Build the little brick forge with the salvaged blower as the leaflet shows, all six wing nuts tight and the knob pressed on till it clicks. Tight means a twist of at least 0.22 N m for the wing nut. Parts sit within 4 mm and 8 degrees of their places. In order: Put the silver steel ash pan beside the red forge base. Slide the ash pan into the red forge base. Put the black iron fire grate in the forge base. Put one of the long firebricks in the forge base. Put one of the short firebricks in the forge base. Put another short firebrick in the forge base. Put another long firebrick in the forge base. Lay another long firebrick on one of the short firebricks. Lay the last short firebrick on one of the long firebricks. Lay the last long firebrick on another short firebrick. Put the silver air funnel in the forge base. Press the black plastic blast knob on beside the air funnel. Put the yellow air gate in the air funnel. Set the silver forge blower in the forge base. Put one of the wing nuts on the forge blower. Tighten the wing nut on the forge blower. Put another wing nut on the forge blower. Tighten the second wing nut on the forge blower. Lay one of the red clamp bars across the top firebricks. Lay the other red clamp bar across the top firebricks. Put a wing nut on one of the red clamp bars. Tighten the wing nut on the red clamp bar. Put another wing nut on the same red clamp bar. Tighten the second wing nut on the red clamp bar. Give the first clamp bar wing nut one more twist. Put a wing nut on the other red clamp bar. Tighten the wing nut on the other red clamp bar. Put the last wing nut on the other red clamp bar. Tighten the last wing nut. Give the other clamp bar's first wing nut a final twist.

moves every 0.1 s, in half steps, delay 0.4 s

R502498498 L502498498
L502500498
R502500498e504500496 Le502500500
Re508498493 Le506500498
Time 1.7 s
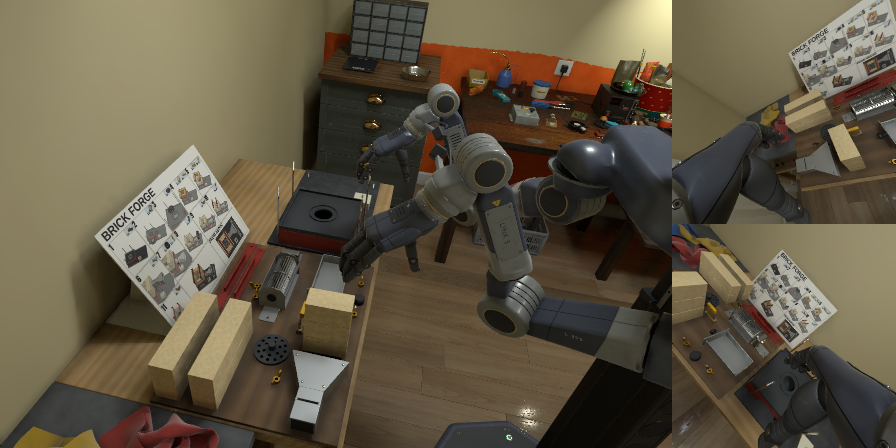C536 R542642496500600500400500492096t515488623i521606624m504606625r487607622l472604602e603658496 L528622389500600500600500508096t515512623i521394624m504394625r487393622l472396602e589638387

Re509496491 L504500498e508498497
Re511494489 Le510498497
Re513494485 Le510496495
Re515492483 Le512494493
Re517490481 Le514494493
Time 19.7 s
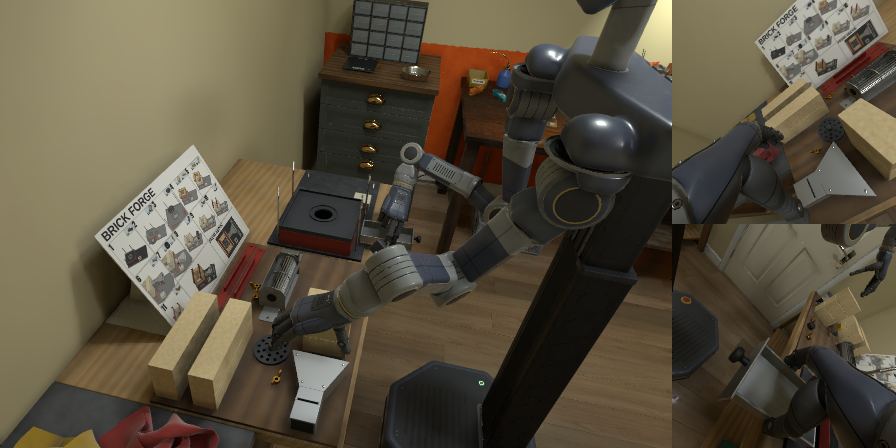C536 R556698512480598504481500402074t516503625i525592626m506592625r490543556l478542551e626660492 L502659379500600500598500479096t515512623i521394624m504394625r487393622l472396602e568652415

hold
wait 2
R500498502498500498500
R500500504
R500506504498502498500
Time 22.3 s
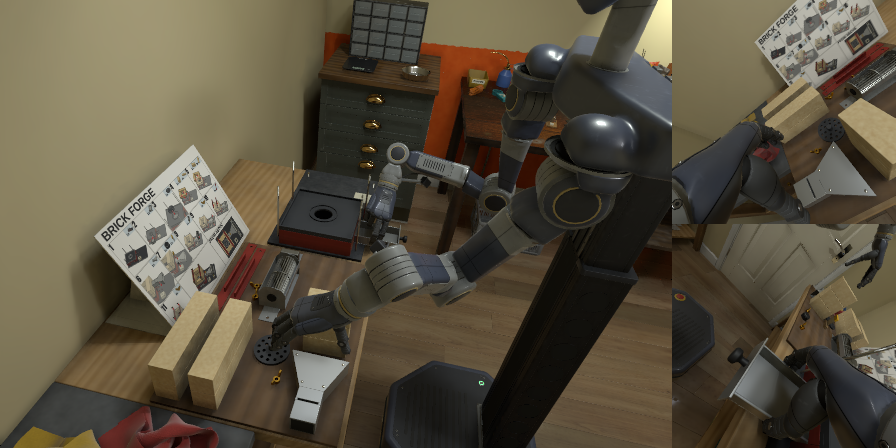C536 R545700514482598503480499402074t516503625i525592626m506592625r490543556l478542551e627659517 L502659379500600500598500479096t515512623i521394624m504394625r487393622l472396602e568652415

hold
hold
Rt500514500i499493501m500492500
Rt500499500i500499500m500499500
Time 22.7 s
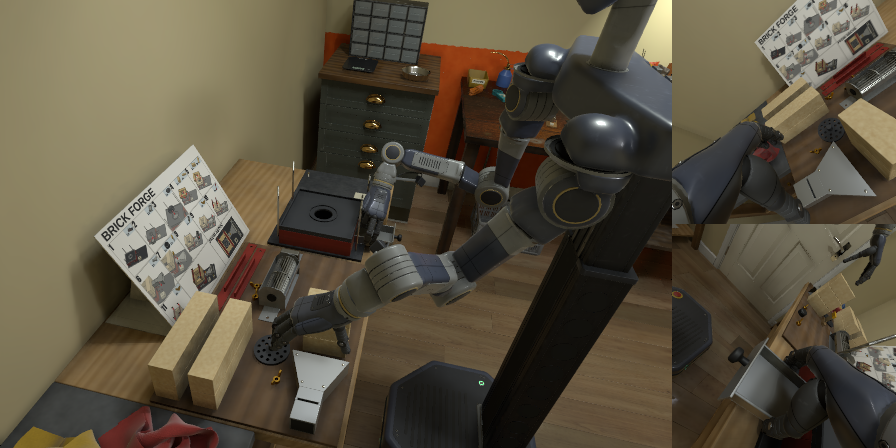C536 R542700515482598503480499402074t516503625i525592626m506592625r490543556l478542551e626658521 L502659378500600500598500479096t515512623i521394624m504394625r487393622l472396602e568652415

Rt500499500i500501500m500501500
Rt500498500i500503500m500503500
R502500500t500497500i500504500m500504500
Rt500494500i500506500m500507500r500499502l500499501
Ri499504500r500497503l500500503
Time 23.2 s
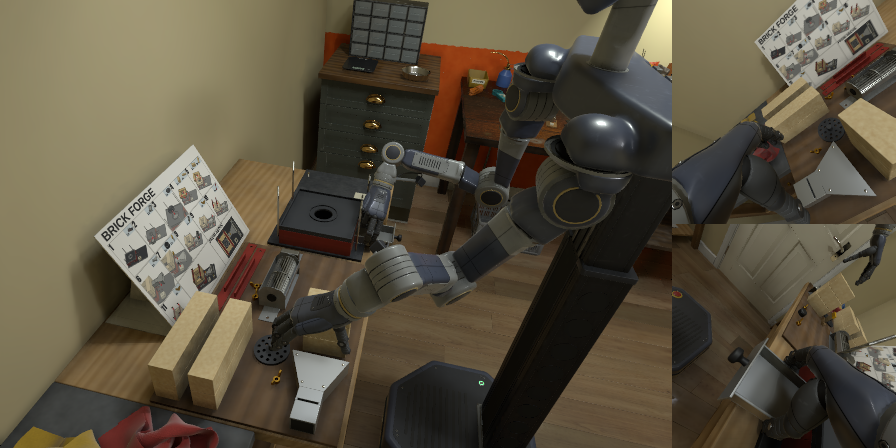C536 R542700515482598503480499402076t516502625i525593626m506593625r490543556l478542551e626658521 L502659378500600500598500479096t515512623i521394624m504394625r487393622l472396602e568652415

Rt499496500r500498506l500499503
Ri499501500r500499504l501498506
Rr500500503
Rr500500502l500500503
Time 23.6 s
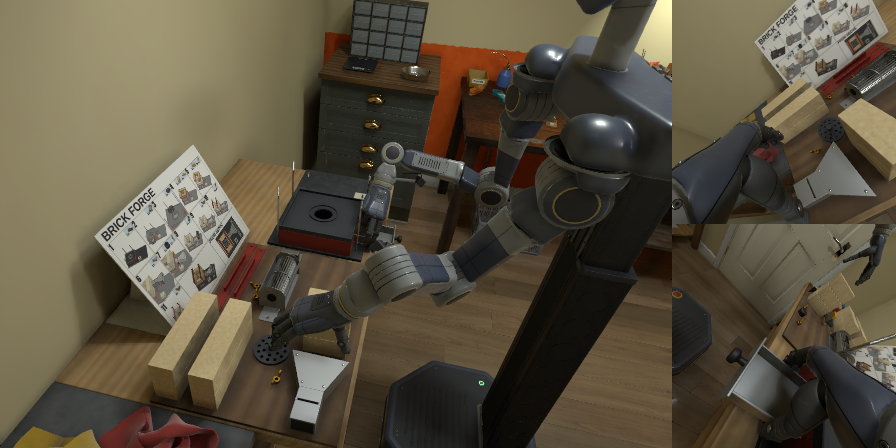C536 R542700515482598503480499402085t516497625i525598626m506597625r490542556l478542551e626658521 L501659379500600500598500479096t515512623i521394624m504394625r487393622l472396602e568652415

Rr500500502l500500502
Rr500500502
Rr500500502
Rr500500502
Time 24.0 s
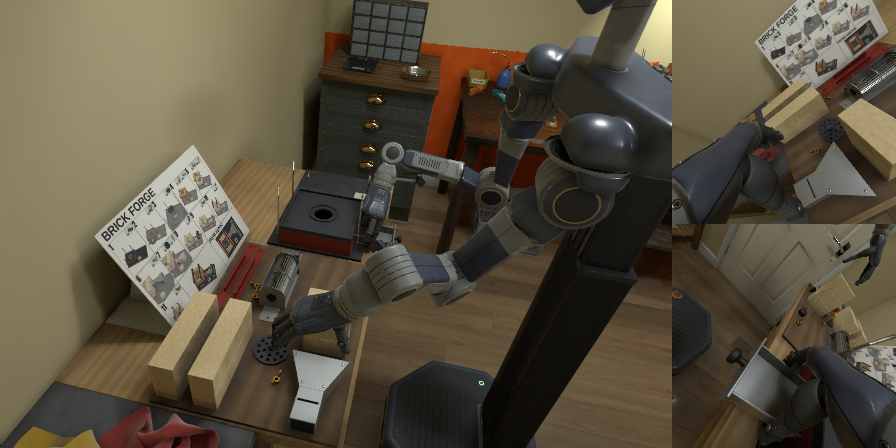C536 R542700515482598503480499402093t515493625i524601626m506601625r490540562l479540557e626658521 L502659379500600500598500479096t515512623i521394624m504394625r487393622l472396602e568652415

R506484500r500500502l500499501
R512456497500504502500
R524450496498510504500
R540472493496516506500
R547486491497522508500
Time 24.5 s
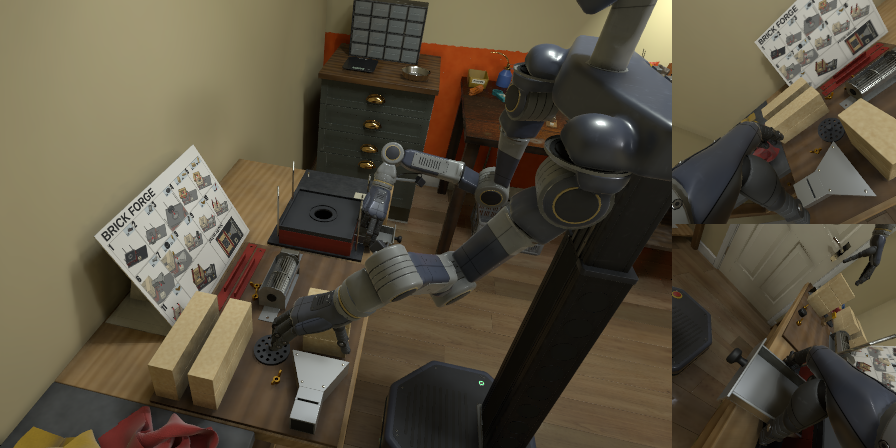C536 R542699515482598503480499402092t515493625i524601626m506601625r490540565l478540559e626658521 L502659379500600500598500479096t515512623i521394624m504394625r487393622l472396602e568652415

R551492489495526510500e472488317
R557498486495528510500e471468336
R567504485495528508500e481456365
R571504487495530508500
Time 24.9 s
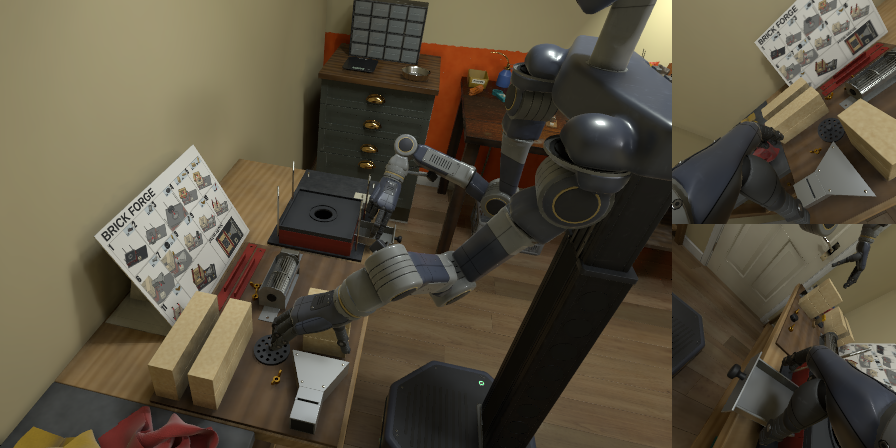C536 R548692514478597503471496404093t515493625i524601626m506601625r490540566l478539560e628660509 L502659379500600500598500479096t515512623i521394624m504394625r487393622l472396602e568652415

R571504487495530508500
R567504487494528506500
R549502491496522504500
R524502496
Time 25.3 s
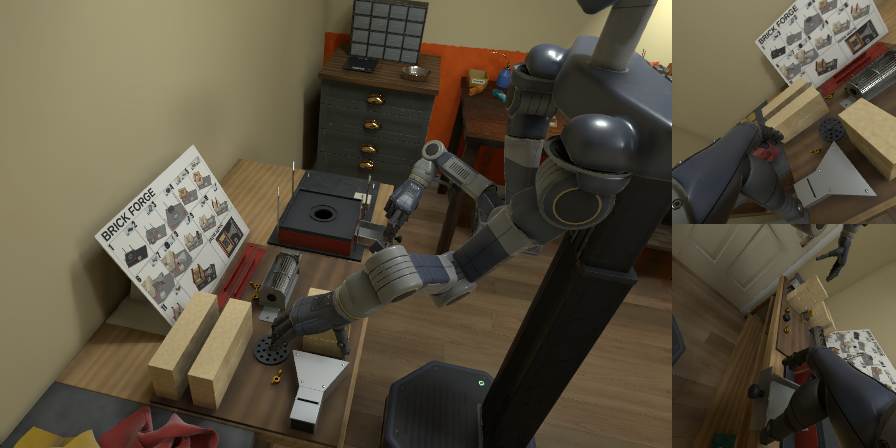C536 R561691511470595504452488413093t515493625i524601626m506601625r490540566l478539560e623654473 L501659378500600500598500479096t515512623i521394624m504394625r487393622l472396602e568651415

hold
hold
hold
hold
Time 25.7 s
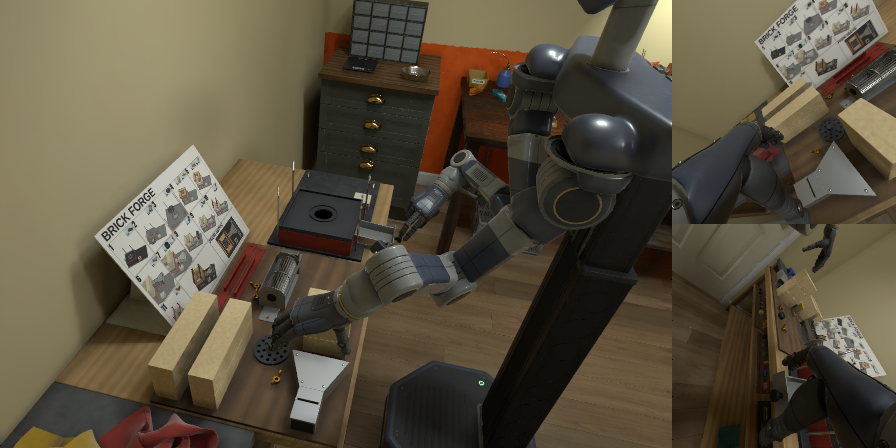C536 R573691509466594507437483424093t515493625i524601626m506601625r490540566l478539560e619644456 L502659378500600500598500479096t515512623i521394624m504394625r487393622l472396602e568651415

hold
hold
R500500502500500502500
hold
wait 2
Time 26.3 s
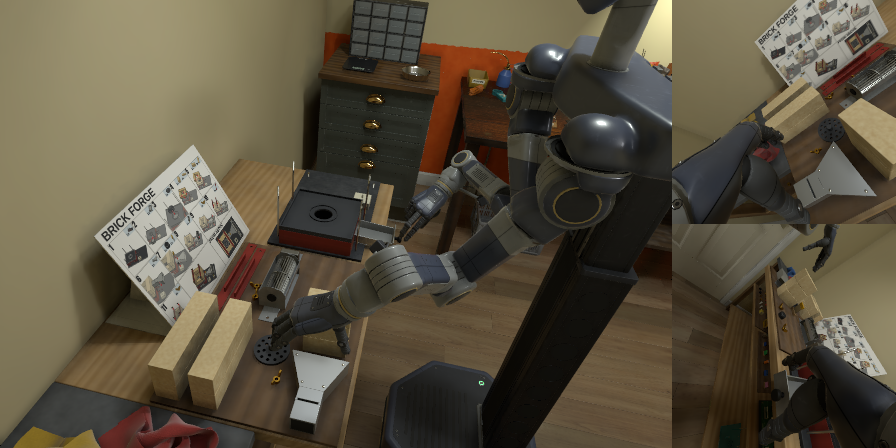C536 R573692509467594507437483424093t515493625i524601626m506601625r490540566l478539560e619644456 L502659378500600500598500479096t515512623i521394624m504394625r487393622l472396602e568651415

Rt500503499i500498499m500495500
hold
Rt500503499i500498499m500495500
Rt500505500i500496500m500495500
Rt500507500i500494500m500495500
Rt500507500i500494500m500495500
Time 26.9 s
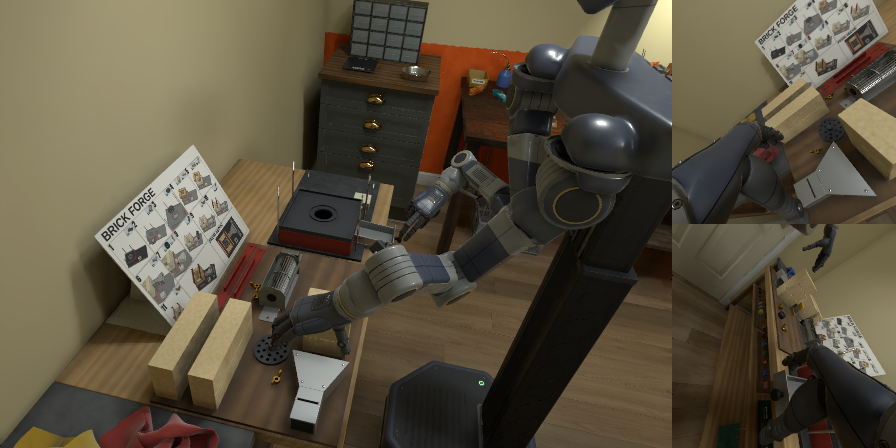C536 R572692509466594507437483424091t515494625i524600626m506600625r490540566l478539560e619644456 L502659378500600500598500479096t515512623i521394624m504394625r487393622l472396602e568651415

Rt500506500i500495500m500495500
Rt500506500i500495500m500495500
Rt500506500i500494500m500495500
Rt500506500i500495500m500495500
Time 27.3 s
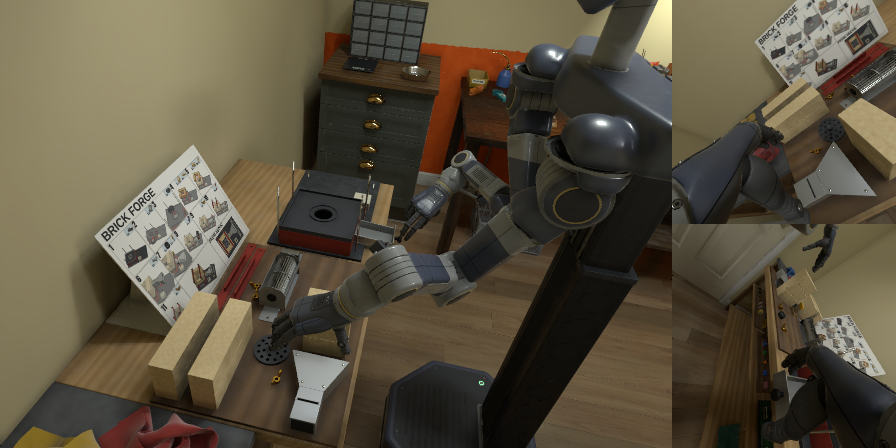C536 R572692509466594507437483424078t515500624i524595625m506593625r490540566l478539560e619644456 L501659378500600500598500479096t515512623i521394624m504394625r487393622l472396602e568651415

Rt500505500i500495500m500495500
Rt500505500i500495500m500495500
Rt500504500i500495500m500495500
Rt500504500i500495500m500495500
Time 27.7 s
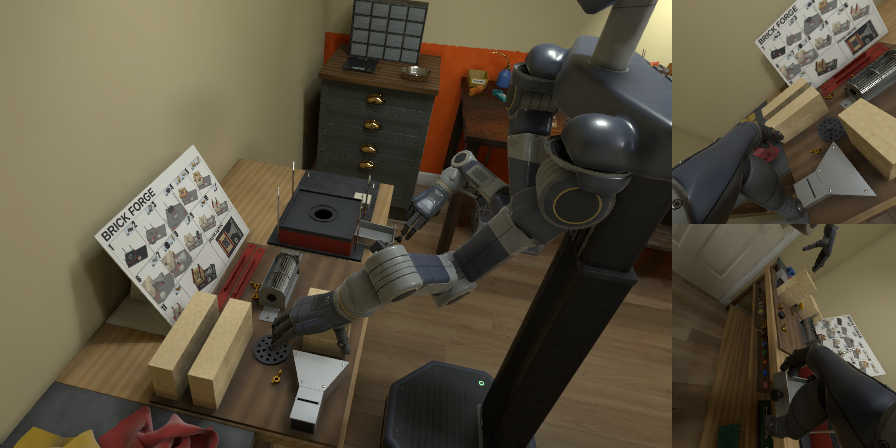C536 R572692509466594507437483424064t515508624i523588625m506587625r490540566l478539560e619644456 L501659378500600500598500479096t515512623i521394624m504394625r487393622l472396602e568651415

Rt500504500i500495500m500495500
Ri500495500m500495500
Rt500503500i500495500m500495500
Rt500503500i500495500m500495500
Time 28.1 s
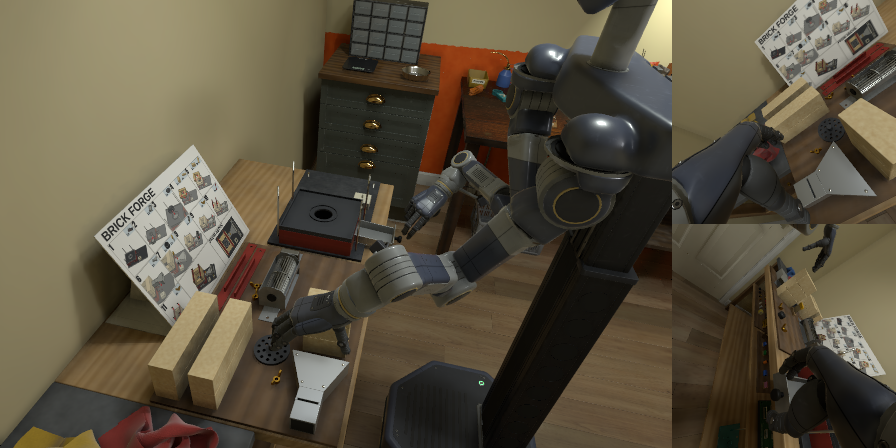C536 R572692509466594507437483424052t515514624i523582625m506581625r490540566l478539560e619644456 L501659378500600500598500479096t515512623i521394624m504394625r487393622l472396602e568651415

Rt500503500i500495500m500495500
Rt500504500i500495500m500495500
Ri500495500m500495500
Rt500504500i500495500m500495500
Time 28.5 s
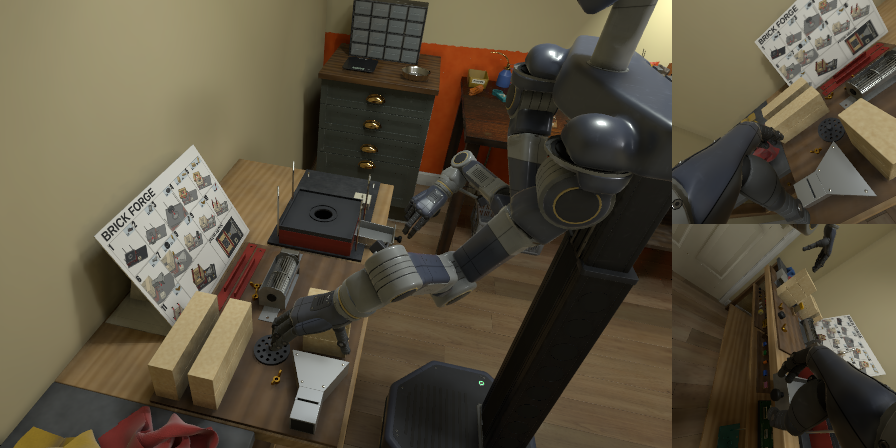C536 R572692509466594507437483424042t515518624i523576625m506575625r490540566l478539560e619644456 L501659378500600500598500479096t515512623i521394624m504394625r487393622l472396602e568651415

Rt500504500i500495500m500495500
Rt500504500i500495500m500495500
Rt500504500i500495500m500495500
Rt500504500i500495500m500495500
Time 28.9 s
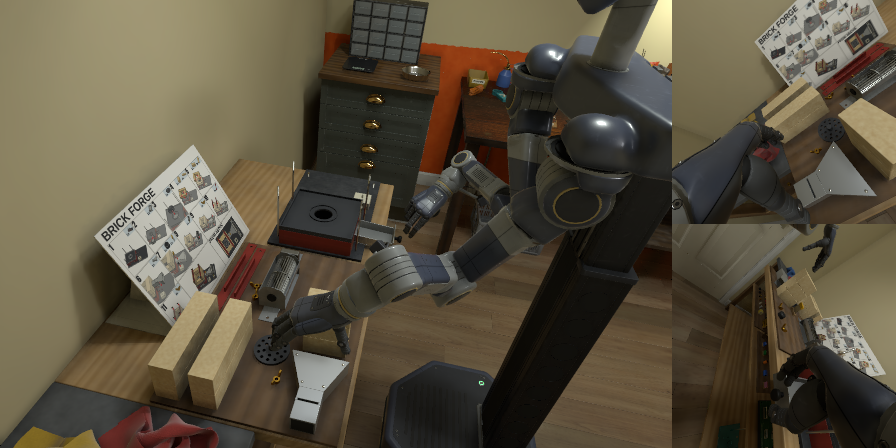C536 R572692509466594507437483424032t515522624i523569625m506568625r490540566l478539560e619644456 L501659378500600500598500479096t515512623i521394624m504394625r487393622l472396602e568651415

Rt500504500i500495500m500495500
Rt500504500i500495500m500495500
Rt500504500i500495500m500495500
Rt500504500i500495500m500495500
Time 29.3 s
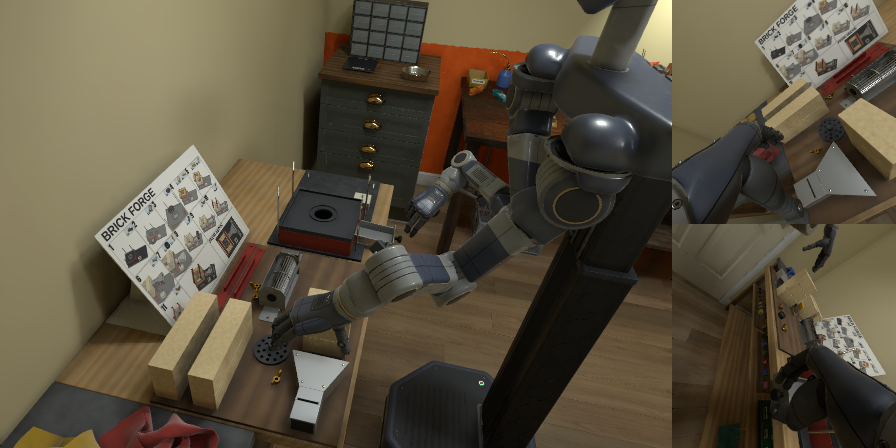C536 R572692509466594507437483424022t515526624i523563625m506562625r490540566l478539560e619644456 L501659378500600500598500479096t515512623i521394624m504394625r487393622l472396602e568651415

Rt500504500i500495500m500495500
Rt500504500i500495500m500496500
Rt500505500
Rt500505500
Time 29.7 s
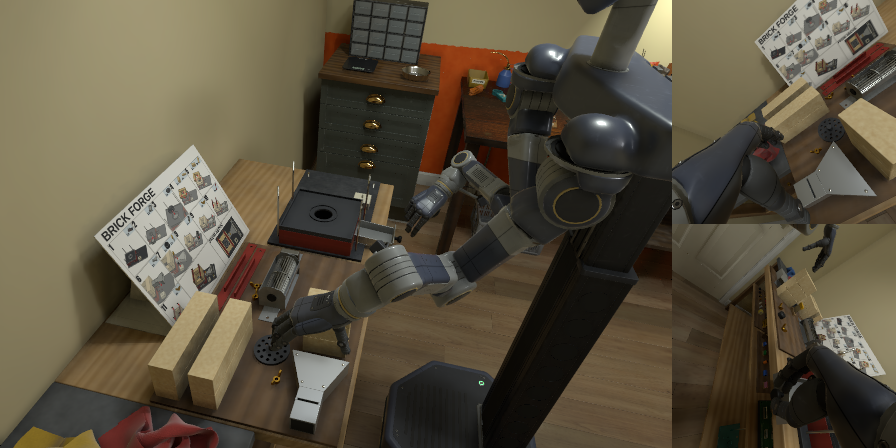C536 R572692509466594507437483424011t515531624i523557626m506556625r490540566l478539560e619644456 L501659378500600500598500479096t515512623i521394624m504394625r487393622l472396602e568651415

R502510500t500505500e492500501
R504530500t500505500e492500501
R500540500t500505500
R492538501t500503499i500498499m500498499
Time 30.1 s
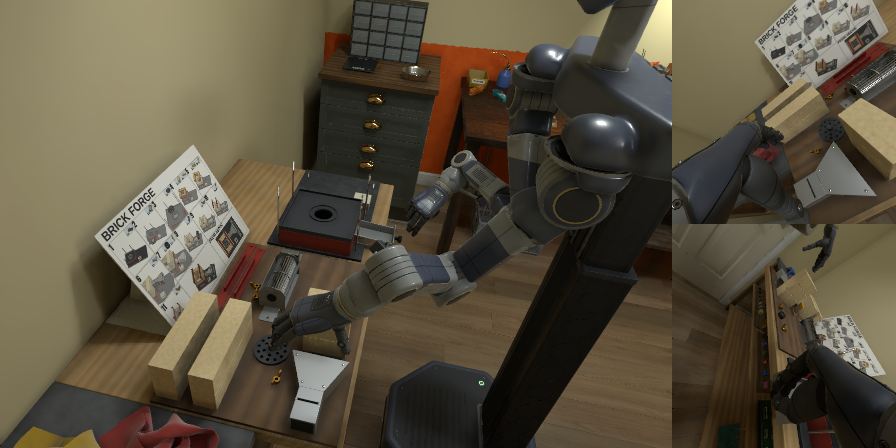C536 R572692509466594507437483424001t515536624i524552626m506551625r490540566l478539560e619644456 L501659378500600500598500479096t515512623i521394624m504394625r487393622l472396602e568651415

R480526505500502498500t500508497i499495498m500496498r500500498l501501498
R464506508t501512495i498493497m499494497r500500497l501501497
R455494509500500500500t501514494i498493497m499493496r500500497e497514518
R453492511t501513495r500500497l501500497e495516522
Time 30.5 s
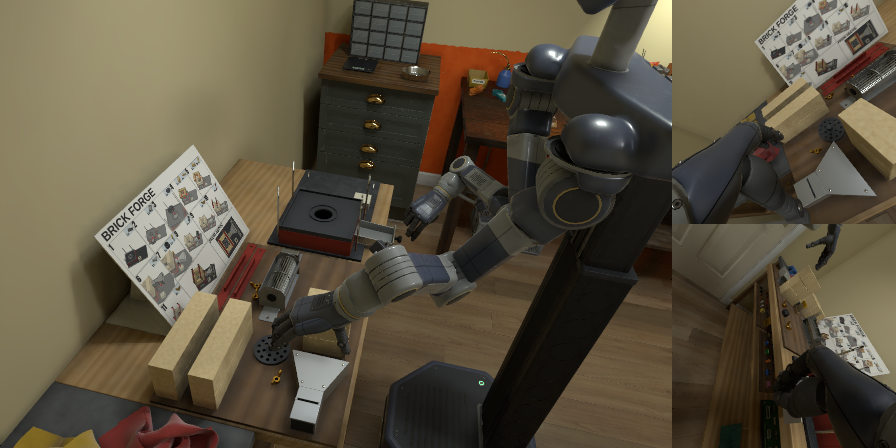C536 R572697509466594507437483424000t515540625i524551626m506551626r490540566l478539560e619644456 L501659378500600500598500479096t515512623i521394624m504394625r487393622l472396602e568651415

R451494511m500495497r500500497e500518526
R447494512r500500497l500500498e502520532
R447496512r500500497l500500498e509522538
R447498514r500500497l500500498e517526549
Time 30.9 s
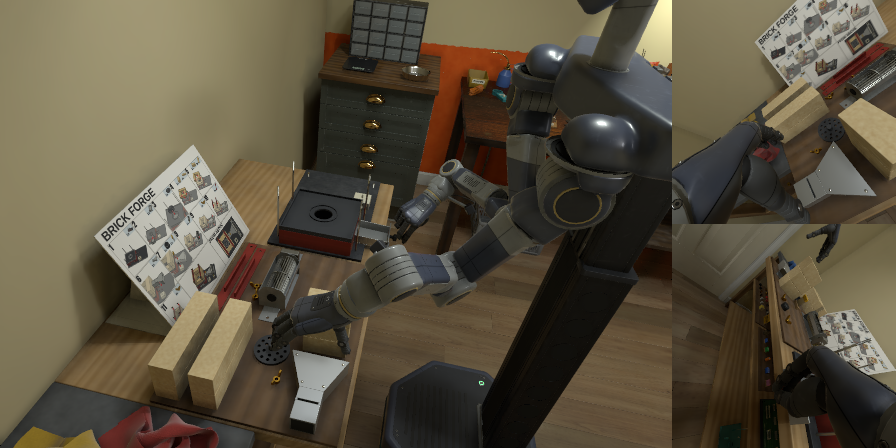C536 R565700510467594507437483424000t515543624i524550625m506549625r490540563l479540557e619646459 L502659378500600500598500479096t515512623i521394624m504394625r487393622l472396602e568652415

R455500511l500501498e519524549
R466500506r500501498l500501498
R476498506
R480498505l500501499
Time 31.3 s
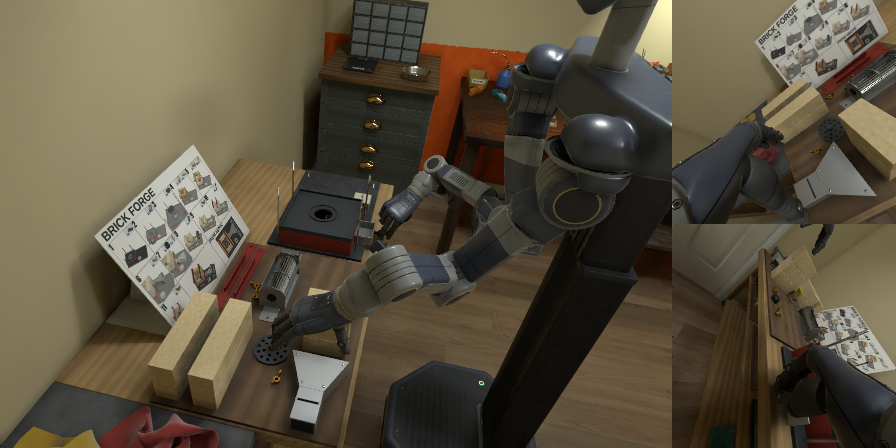C536 R553699513467594507437484424000t515543624i524550625m506549624r490540560l479540555e620651466 L501659378500600500598500479096t515512623i521394624m504394625r487393622l472396602e568651415

R486500503r499501499l500501499
hold
Rr499501499
Rr500502499
